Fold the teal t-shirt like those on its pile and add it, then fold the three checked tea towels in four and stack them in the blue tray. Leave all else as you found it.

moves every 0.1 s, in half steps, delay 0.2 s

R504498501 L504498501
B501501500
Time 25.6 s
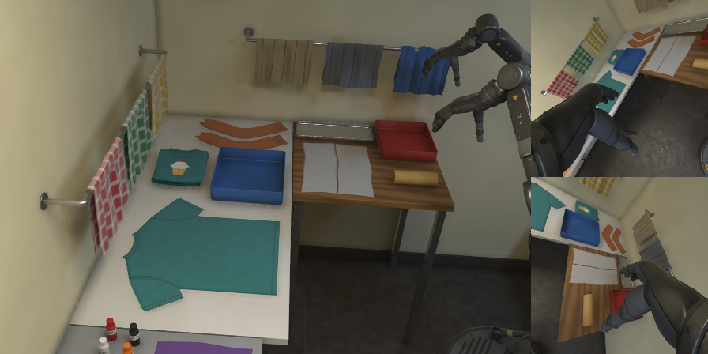C533 R658688700500600500417500555096t515488623i521606624m504606625r487607622l472604602e741687695 L642682595500600500583500445096t515512623i521394624m504394625r487393622l472396602e677687526

B505504500
B511508500
B517513501
B522517501
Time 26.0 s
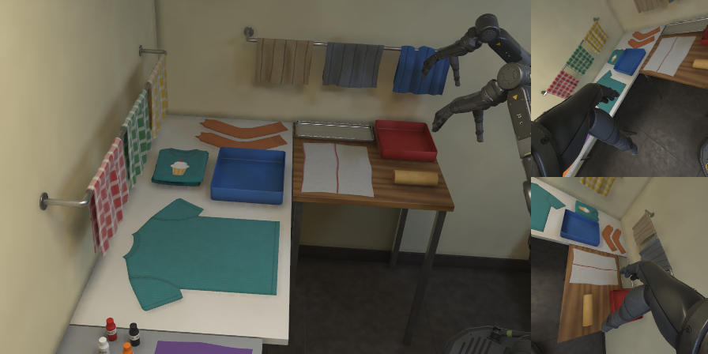C533 R658688700500600500417500555096t515488623i521606624m504606625r487607622l472604602e741687694 L642682595500600500583500445096t515512623i521394624m504394625r487393622l472396602e676687526

B527522501
B532525501
B537529501
B541532502
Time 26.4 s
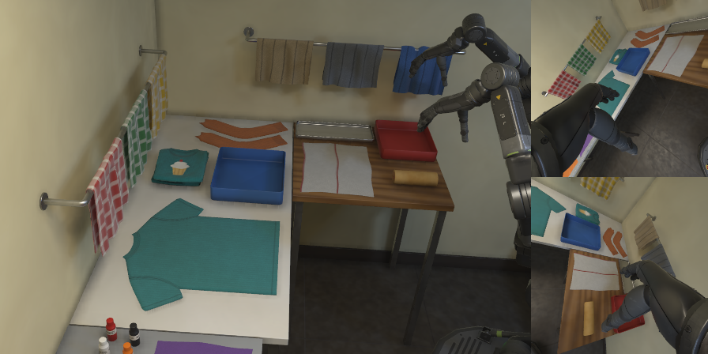C533 R645688699500600500417500555096t515488623i521606624m504606625r487607622l472604602e730687694 L629682594500600500583500445096t515512623i521394624m504394625r487393622l472396602e666687525

B546535502
B549538502
B552540501
B554542502
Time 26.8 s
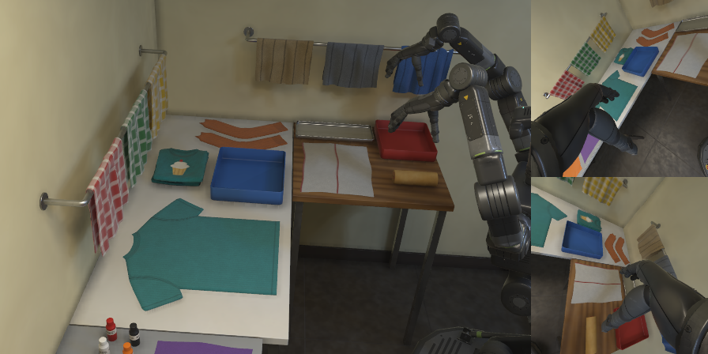C533 R623688697500600500416500555096t515488623i521606624m504606625r487607622l472604602e708687692 L607682592500600501584500445096t515512623i521394624m504394625r487393622l472396602e645687523

B557544502
B559546502
B560547502
B561548503
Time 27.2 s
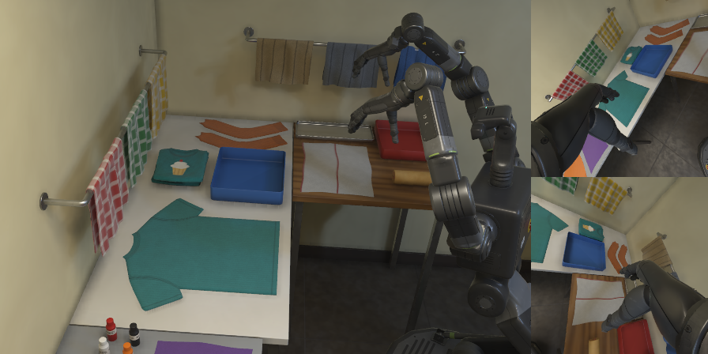C533 R594688694500600500416500554096t515488623i521606624m504606625r487607622l472604602e680687690 L579682589500600500584500446096t515512623i521394624m504394625r487393622l472396602e618687521

B561547502
B561547502
B560547502
B557545502
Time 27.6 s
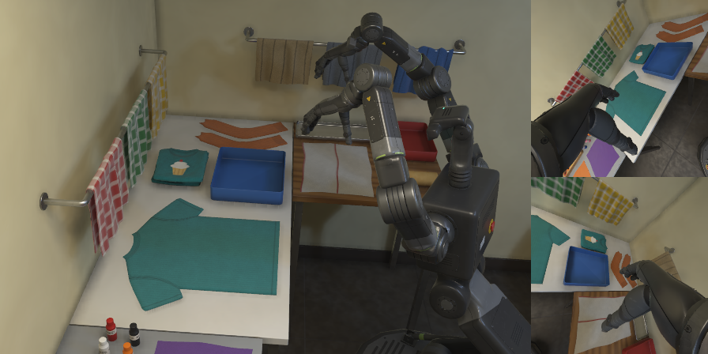C533 R561688690500600500416500554096t515488623i521606624m504606625r487607622l472604602e648687687 L547683585500600501584500446096t515512623i521394624m504394625r487393622l472396602e587687517

B556544502
B555543502
B552540502
B549538502
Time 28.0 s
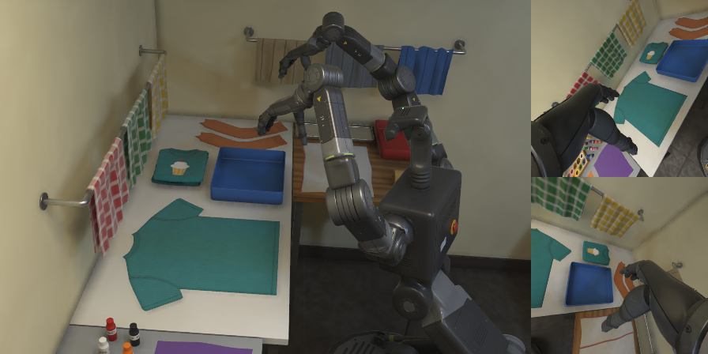C533 R530688687500600500415500553096t515488623i521606624m504606625r487607622l472604602e617686684 L517682582500600501585500447096t515512623i521394624m504394625r487393622l472396602e557687514

B545535502
B540531501
B536528501
B531524501
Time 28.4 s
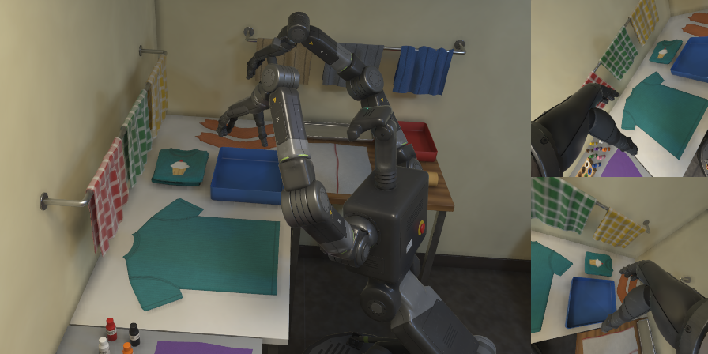C533 R505688684500600500415500553096t515488623i521606624m504606625r487607622l472604602e591687681 L492683579501600500585500447096t515512623i521394624m504394625r487393622l472396602e532687511

B526520501
B522517501
B516513501
B510508500
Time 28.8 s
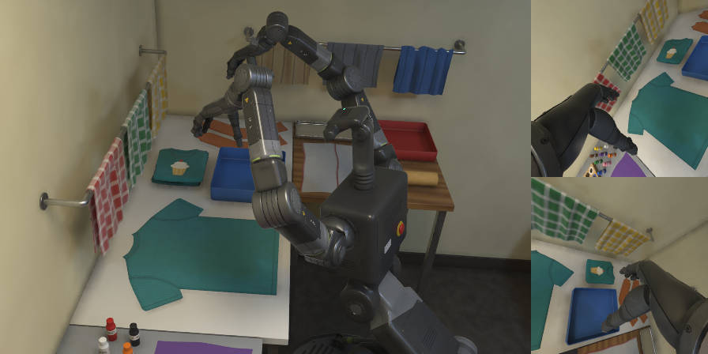C533 R489688682500600500415500553096t515488623i521606624m504606625r487607622l472604602e574686680 L477683577501600501585500447096t515512623i521394624m504394625r487393622l472396602e515687509

hold
hold
hold
hold
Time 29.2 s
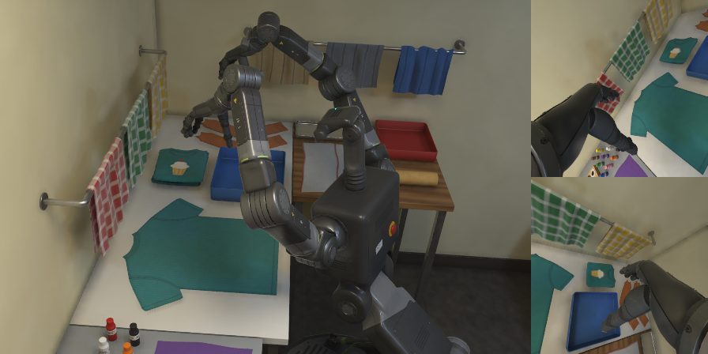C533 R485688681500600500415500553096t515488623i521606624m504606625r487607622l472604602e568686679 L472683576501600501585500447096t515512623i521394624m504394625r487393622l472396602e509687508

hold
R498500500 L498500500
R502498500
R501498496495498503500
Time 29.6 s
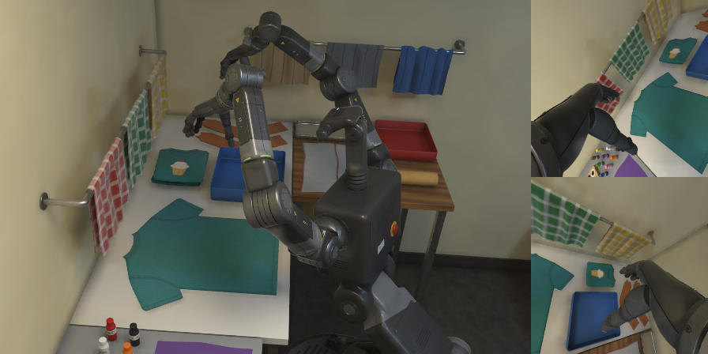C533 R485688682500600500415500553096t515488623i521606624m504606625r487607622l472604602e568687679 L472683576500600501585500447096t515512623i521394624m504394625r487393622l472396602e509687508

R496504491491498504500
R487510483486496508500
R478514476480494508500e500506510
R471516468473494511500e500506510
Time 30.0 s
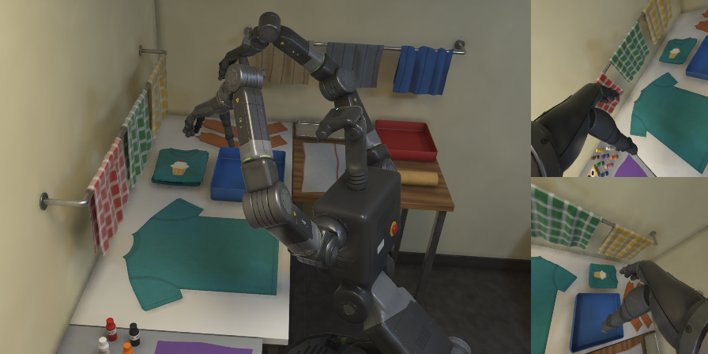C533 R484688681499600497415500552096t515488623i521606624m504606625r487607622l472604602e568687679 L473682576500600501585500447096t515512623i521394624m504394625r487393622l472396602e509687508

R469516460467494512500e498510512
R466518451461494513500e496516520
R466514445453496513500e496516520
R466512441444496514500e498518524
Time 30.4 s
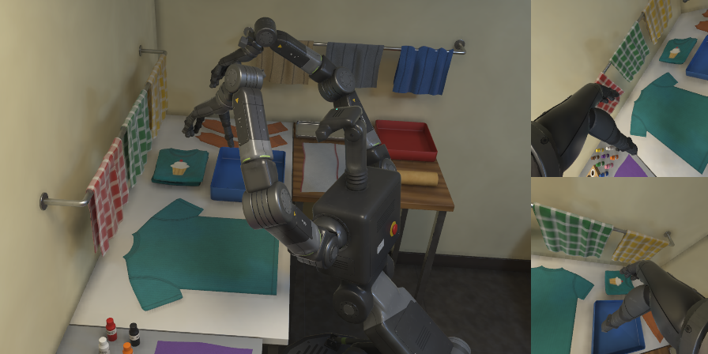C533 R478692673493598480412503548096t515488623i521606624m504606625r487607622l472604602e567689682 L472683576501600501585500447096t515512623i521394624m504394625r487393622l472396602e509687508

R467508437437498513500e497524528 L504498501
R470500433429502511500e498524530
R471490436421504508500e498526530
R475482440412506504500e500530533
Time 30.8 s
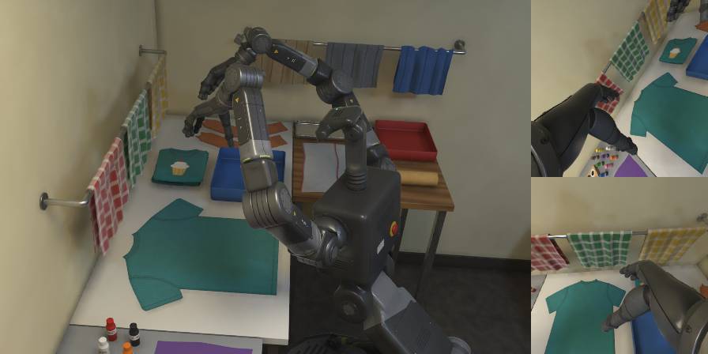C533 R470694660486583446410512543096t515488623i521606624m504606625r487607622l472604602e567692686 L472683576501600501585500447096t515512623i521394624m504394625r487393622l472396602e509687508

R475472450405510498500e498532532
R476466463400512491500e498534532
R478460478397514487500e498534532
R480458486393514482500e500532531
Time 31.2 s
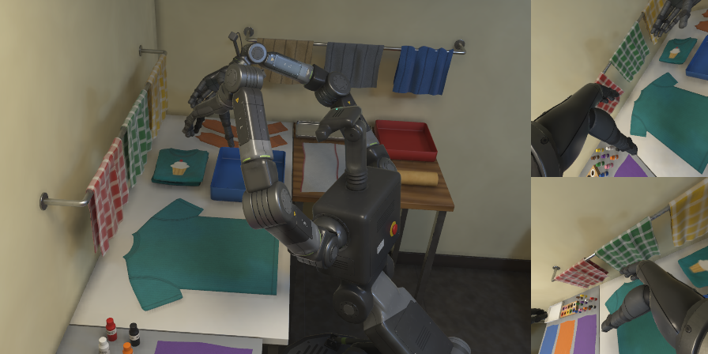C533 R464690646481540410412533534096t515488623i521606624m504606625r487607622l472604602e566698692 L472683576500600501585500447096t515512623i521394624m504394625r487393622l472396602e509687508

R483460495392512480500e501532529
R484464501395512476500e501532527
R484474509396512470500e501532525
R483490513399514463500e500530522
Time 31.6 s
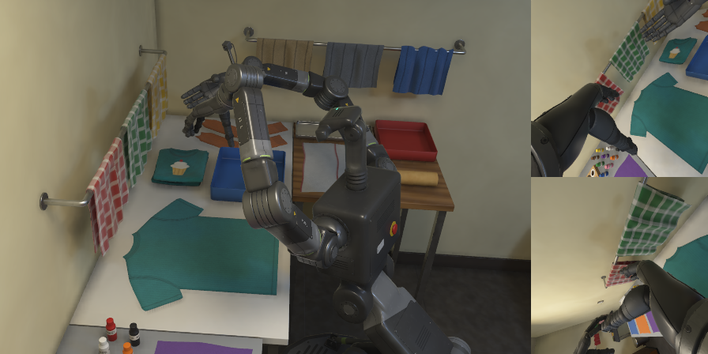C533 R459679642473473408419559507096t515488623i521606624m504606625r487607622l472604602e566704698 L473682576500600500585500447096t515512623i521394624m504394625r487393622l472396602e509687508

R480514521403516455500e500530520
R481536525408516450500e505526519
R481568527409518440500
R487592524415520433500
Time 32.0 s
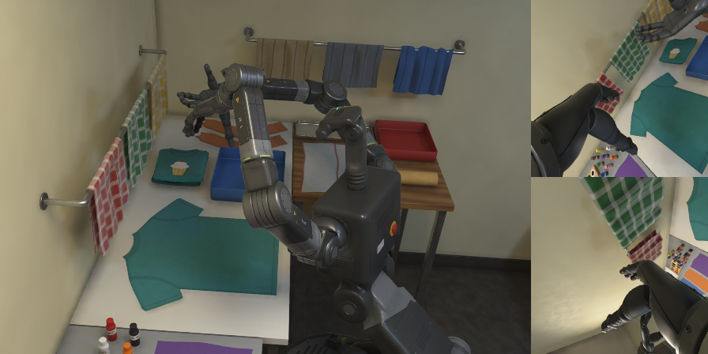C533 R453677647448428454437569464096t515488623i521606624m504606625r487607622l472604602e566710702 L473682576500600501585500447096t515512623i521394624m504394625r487393622l472396602e509687508

R497622518420520426500e505526517
R510638512427520423500e503528517
R525652509432520418500e505528517
R539650507434522416500e507524516
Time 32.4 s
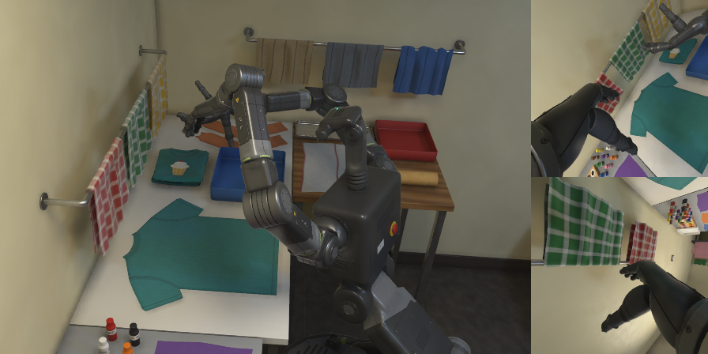C533 R449698654414448502461562432096t515488623i521606624m504606625r487607622l472604602e567715705 L473683576501600501585500447096t515512623i521394624m504394625r487393622l472396602e509687508

R555646508434522416500e511528518
R568636507436524417500e509528516
R579622503442524420500e513526517
R589610494446522421500e511526516
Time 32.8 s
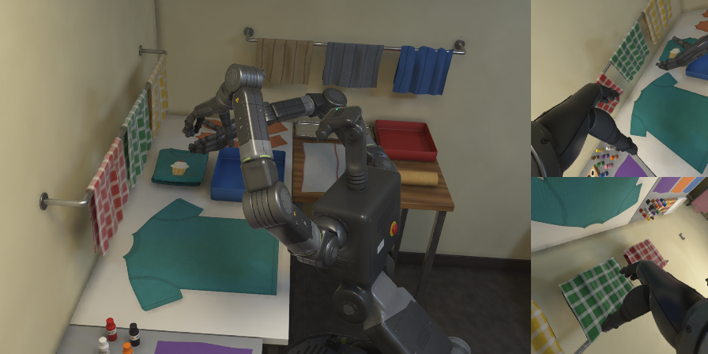C533 R457731656404510526480541411096t515488623i521606624m504606625r487607622l472604602e569721709 L472682576501600501585500447096t515512623i521394624m504394625r487393622l472396602e509687508

R596594488449520423500e512526514
R599578482457518427500e514524515
R599562480462516432500e510526512
R600548478467512437500e514522513
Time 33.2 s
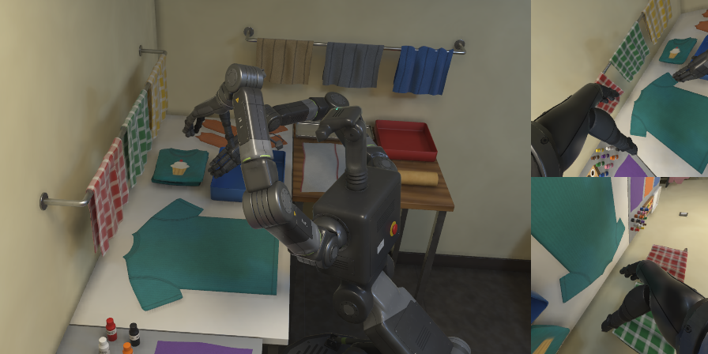C533 R476755655429566525482517403096t515488623i521606624m504606625r487607622l472604602e572726713 L473682576500600500585500447096t515512623i521394624m504394625r487393622l472396602e509687508

R595536479472510442500e512520510
R589526480477508447500
R579516482480506454500
R568510486485504461500
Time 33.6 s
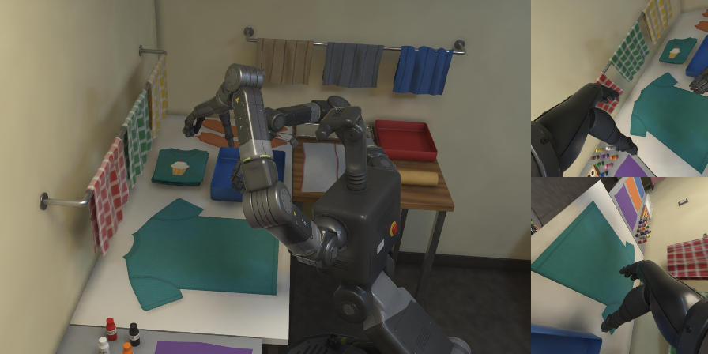C533 R494765650462591514479505402096t515488623i521606624m504606625r487607622l472604602e574731715 L472683577501600500585500447096t515512623i521394624m504394625r487393622l472396602e509687509

R557504488488502467500
R547500490491500474500
R536500493493500480500
R525498497496500487500
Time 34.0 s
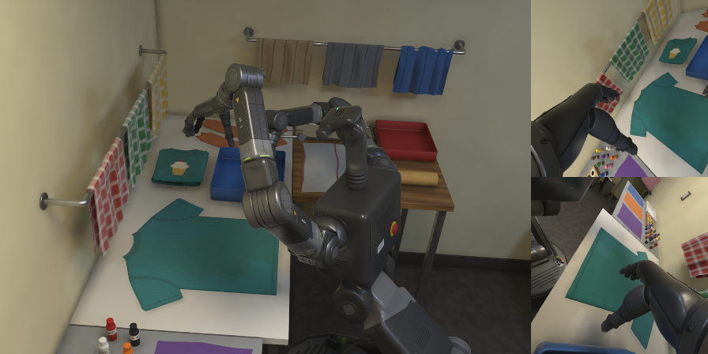C533 R511768647492600503477501403096t515488623i521606624m504606625r487607622l472604602e576733717 L473682577500600500585500447096t515512623i521394624m504394625r487393622l472396602e509687508

R513498498497500493500
hold
hold
hold
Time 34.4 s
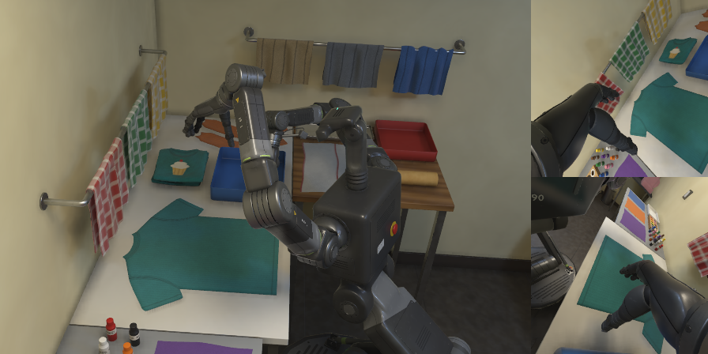C533 R515768646500600500477500403096t515488623i521606624m504606625r487607622l472604602e577734717 L473682577500600500585500447096t515512623i521394624m504394625r487393622l472396602e509687508

hold
R504498501
R504496501
hold
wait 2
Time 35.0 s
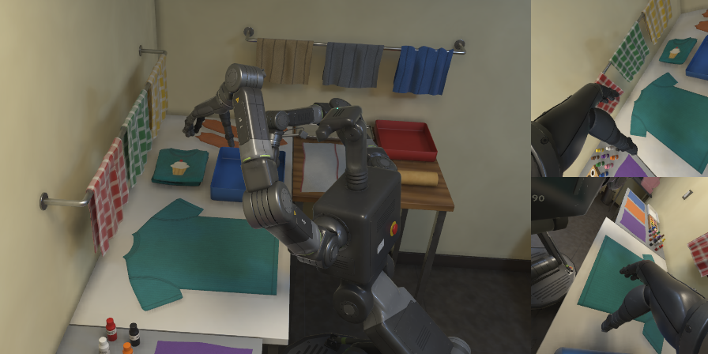C533 R515768646500600500477500403096t515488623i521606624m504606625r487607622l472604602e577734717 L473682577500600500585500447096t515512623i521394624m504394625r487393622l472396602e509687508

hold
L501496496
L500496490504496503500
L497496481506494503500
L495494475507490503500e512508478
R502498498 L492494468509488504500e517508475
L491494460511486504500e520512467
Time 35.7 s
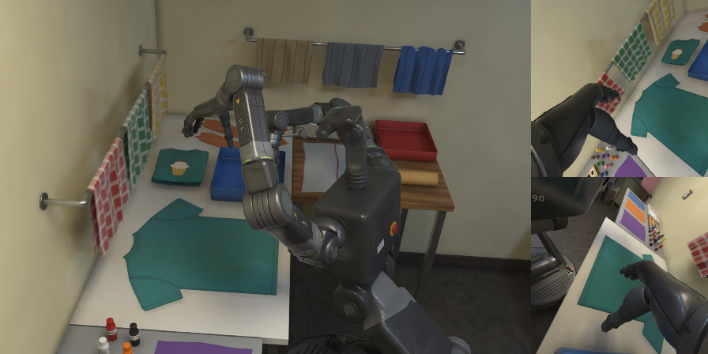C533 R515768646500600500477500403096t515488623i521606624m504606625r487607622l472604602e577734717 L472682575499600502586502449096t515512623i521394624m504394625r487393622l472396602e510688507

L488496453513486505500e517518463
L486496446517484505500e518524457
L482498442519482506500e521528453
L481502437522480504500e521532451
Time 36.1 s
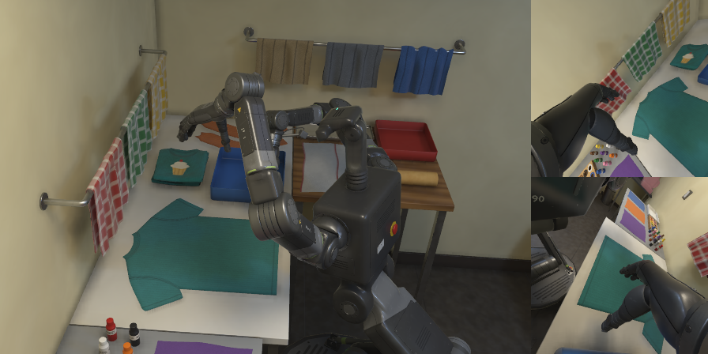C533 R515768646500600500477500403096t515488623i521606624m504606625r487607622l472604602e577734717 L469681568496599510590508458096t515512623i521394624m504394625r487393622l472396602e513690501

L480506435524480504500e521538451
L478510433526482503500e520548449
L478514435526482503500e515552450
L475520436528482501500e514558450
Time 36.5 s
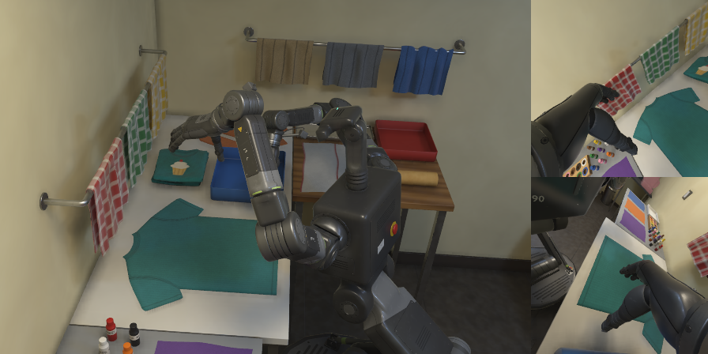C533 R515768646500600500477500403096t515488623i521606624m504606625r487607622l472604602e577734717 L465682556491597524595516472096t515512623i521394624m504394625r487393622l472396602e517697491

L474526442530486502500e509564451
L473532450532488502500e504570456
L472536462533490500500e499574461
L472540476533494500500e489576470
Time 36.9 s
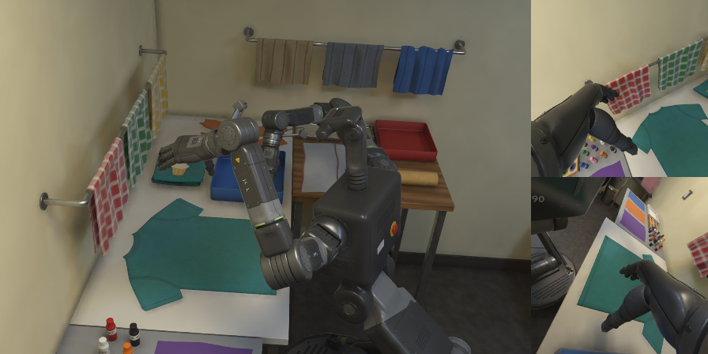C533 R515768646500600500477500403096t515488623i521606624m504606625r487607622l472604602e577734717 L460685545487591539597520485096t515512623i521394624m504394625r487393622l472396602e520709481

L471540492533498500500e482578476
L472540509531502500500e474576485
L473538525531506498500e467572494
L475536546529512497500e457570502
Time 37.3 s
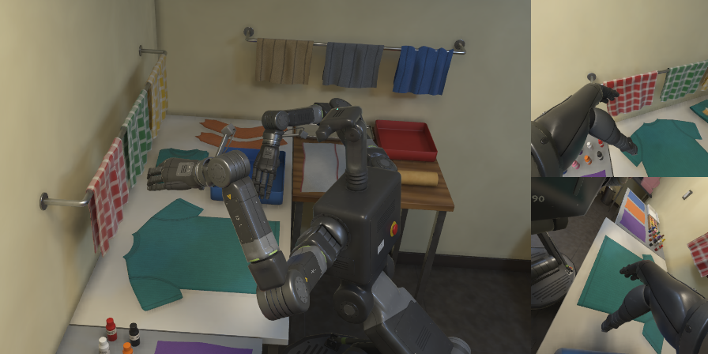C533 R515768646500600500477500403096t515488623i521606624m504606625r487607622l472604602e577734717 L453694538484578561597523496096t515512623i521394624m504394625r487393622l472396602e518725474

L480536565525518499500e449566511
L484536583520524502500e446556518
L490536596514528503500e445546524
L497540605505530505500e441536534
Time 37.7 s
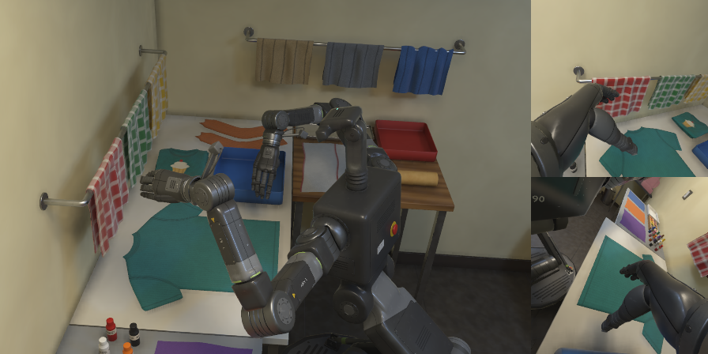C533 R515768646500600500477500403096t515488623i521606624m504606625r487607622l472604602e577734717 L448701547490564576597523493096t515512623i521394624m504394625r487393622l472396602e510739474

Re498498502 L500546610497532506500e440526540
L504552611488534510500e439518542
L510554610481536515500e443506544
L515562607476538518500e446498547
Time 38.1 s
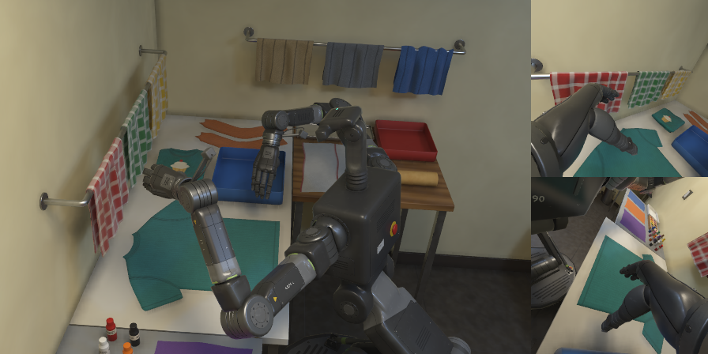C533 R515768646500600500477500403096t515488623i521606624m504606625r487607622l472604602e577734717 L447708565503560580594526478096t515512623i521394624m504394625r487393622l472396602e498747481

L519562603474538520500e450492548
L523560596472536521500e454486548
L528560591471536525500e458482549
L531558583471536525500e465472546
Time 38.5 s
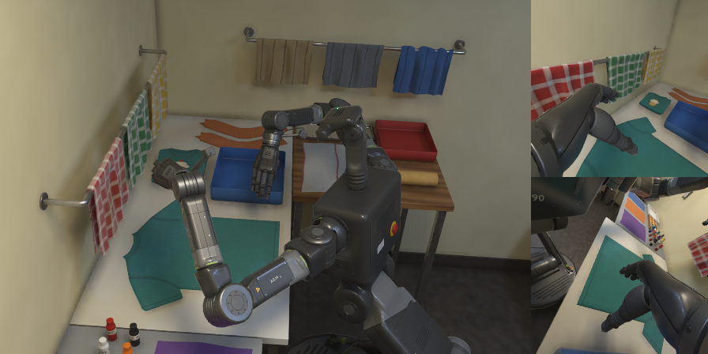C533 R515768646500600500477500403096t515488623i521606624m504606625r487607622l472604602e577734717 L449721586516571569582530451096t515512623i521394624m504394625r487393622l472396602e487747490

L533556575471536525500e469468545
L532554567471534525500e471468547
L530552557473530525500e475470544
L527548550473528525500e480466541
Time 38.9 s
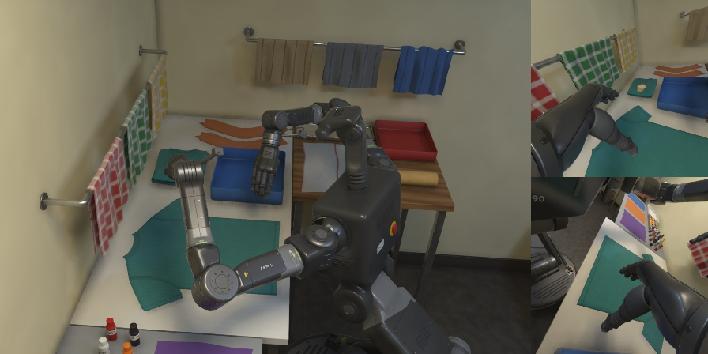C533 R515768646500600500477500403096t515488623i521606624m504606625r487607622l472604602e577734717 L454734603518586548561529426096t515512623i521394624m504394625r487393622l472396602e479742500

L525542541475526524500e485464538
Re502496500 L522540533478526522500e489464535
L518538524478522520500e492468531
L513534519480520519500e495470528
